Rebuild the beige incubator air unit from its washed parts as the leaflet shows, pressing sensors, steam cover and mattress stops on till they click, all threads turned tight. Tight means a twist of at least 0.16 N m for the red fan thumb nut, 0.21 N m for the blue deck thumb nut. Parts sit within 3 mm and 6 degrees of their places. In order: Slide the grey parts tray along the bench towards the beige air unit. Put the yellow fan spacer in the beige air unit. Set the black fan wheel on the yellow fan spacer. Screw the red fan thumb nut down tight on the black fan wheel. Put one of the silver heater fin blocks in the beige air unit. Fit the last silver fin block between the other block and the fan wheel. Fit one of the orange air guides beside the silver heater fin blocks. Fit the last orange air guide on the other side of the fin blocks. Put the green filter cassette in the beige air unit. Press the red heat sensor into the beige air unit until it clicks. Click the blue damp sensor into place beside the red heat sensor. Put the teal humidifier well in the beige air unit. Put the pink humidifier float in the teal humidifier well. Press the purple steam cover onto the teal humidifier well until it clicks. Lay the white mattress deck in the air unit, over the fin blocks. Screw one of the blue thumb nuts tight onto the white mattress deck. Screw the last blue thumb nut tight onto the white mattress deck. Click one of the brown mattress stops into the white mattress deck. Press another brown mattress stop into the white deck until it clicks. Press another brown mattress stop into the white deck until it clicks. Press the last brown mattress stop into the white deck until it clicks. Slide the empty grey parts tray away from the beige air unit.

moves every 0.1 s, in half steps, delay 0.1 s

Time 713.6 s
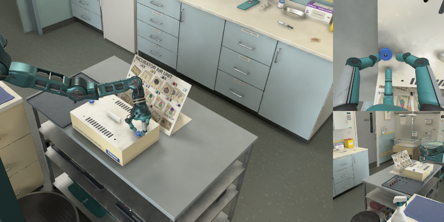C540 R477795563501600500462501593040t500471652i525514653m475514652e405742568

R454502469
R501500470i498499499m502499499
R540500465t500506498i492495497m509495497
R556502460t500500501i501501500m501500500
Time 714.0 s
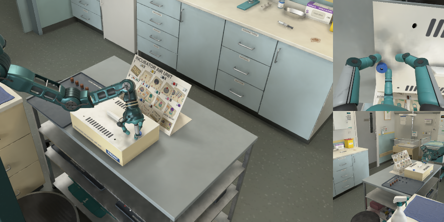C540 R471795557501600500462500592040t500472652i523513652m474515652e402748564

R545502475t500499501
R522500514t500497501i505503502
R508498551
R506498570
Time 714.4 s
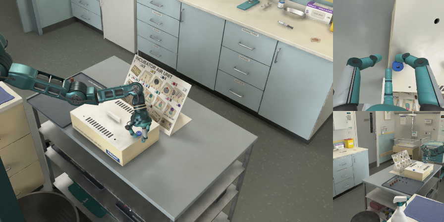C540 R479795553500600500462500593038t500472653i524514652m477513652e406741563

R499500561
R480504518i496498499
R458504485
R440500470
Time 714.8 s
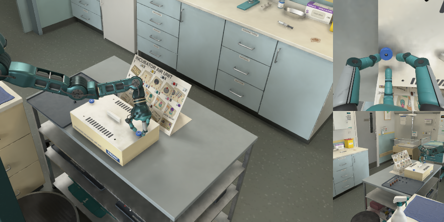C540 R477795563501600500462501592040t500471653i524514652m476514652e403745567

R444502468
R487502471t500505499
R531500468i501500500
R554502462t500501500
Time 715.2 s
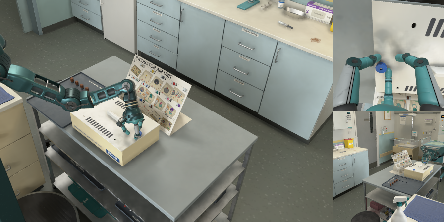C540 R470795557501600500462500593039t500472653i524514652m476514652e399752564

R551502466t500499500
R530502503t500499500
R513500543
R505500566
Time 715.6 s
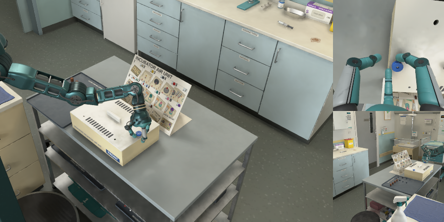C540 R479795553500600500462500593039t500472652i524514652m476514652e406741563

R503500566i498499500
R485502532i495497499
R463502494i498499500
R445502474
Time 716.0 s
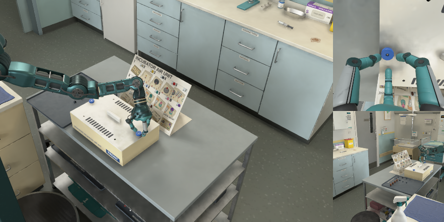C540 R478795563500600500462501593040t500472652i525514653m476514652e406739568

R438502469
R473502471t500505499
R519502468i501501500
R548502464t500501500
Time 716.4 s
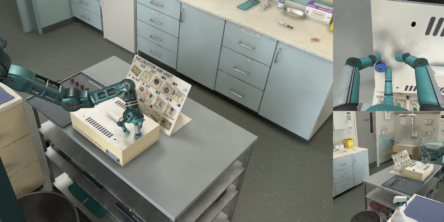C540 R470795557501600500462500593040t500472652i524514652m475514652e400750564

R554502460
R537502490
R517502530m502499500
R507500562
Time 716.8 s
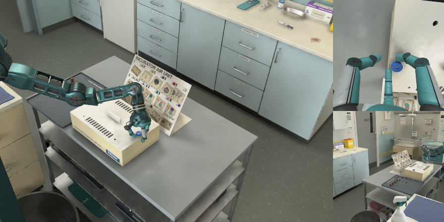C540 R478795552500600500462500593039t500472653i525514652m476514652e406741562

R506500572
R493502547i496498500m499500500
R470504505
R449504475
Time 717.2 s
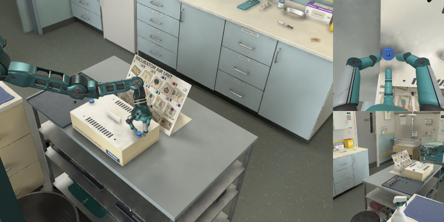C540 R478795563500600500462500593040t500472653i525515653m476514652e407738568

R436502469
R456502469i501501500
R505502469t500503499i502501500
R542502465
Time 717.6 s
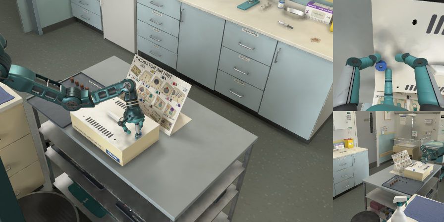C540 R469795558501600500462500593039t500472653i523513652m476514652e399752565

R556502460t500500499
R542502479t500499500
R520502520m502499500
R508500555i499500500
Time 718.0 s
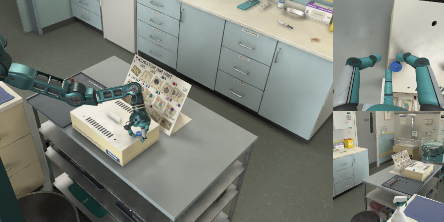C540 R478795552500600500462500593040t500472652i525515652m475514652e406742562

R508500570
R498502557i496498500
R475504515
R464504486i499499500
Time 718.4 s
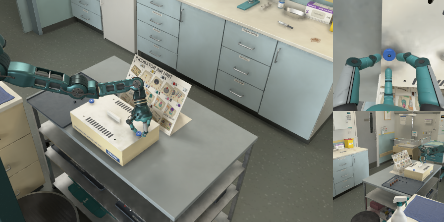C540 R479795563500600500462500593041t500472652i525515653m476514652e407737568

R472502483
R483502490
Rt500504499i502501500
Rt500505499
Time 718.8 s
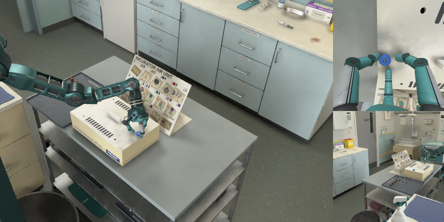C540 R475795560501600500462500593041t500469653i523513652m476514652e403746567

R488502499
R465502492t500506499
R462502482t500507498
R495502472
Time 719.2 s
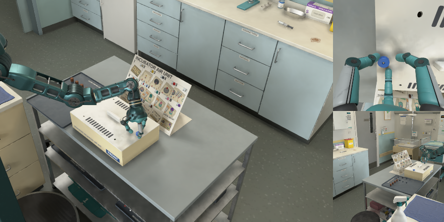C540 R472795560501600500462501593041t500470653i525514652m476514652e400749566

R532502464500500502500t500501500m499500500
R552502458t500498501
R549502468t500497501
R529502507m503498500
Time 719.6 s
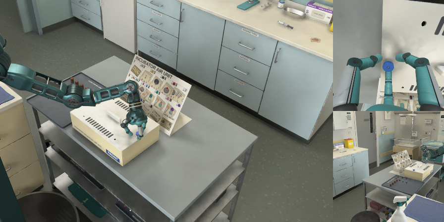C540 R475795554500600500462500592040t500474652i525514652m473516653e403745563

R511500547
R506500568
R501502564i497498500
R483502528
